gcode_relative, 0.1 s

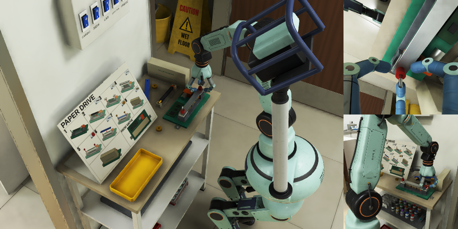R 327 -165 60, 0 0 -100, 98 -18 0, 39, tips 0 -27 133, 24 14 133, -24 14 132. Base. Camera -7 1120 1272, 24 -65 -72, -94 -34 0

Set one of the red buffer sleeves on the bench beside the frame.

G91 G1 X0.0 Y0.0 Z0.0 A0.0 B0.0 C0.0 S35.6
M100 (thumb) 0.0 3.5 0.0
M100 (index) -2.5 -1.4 0.0
M100 (middle) 2.4 -1.6 0.2
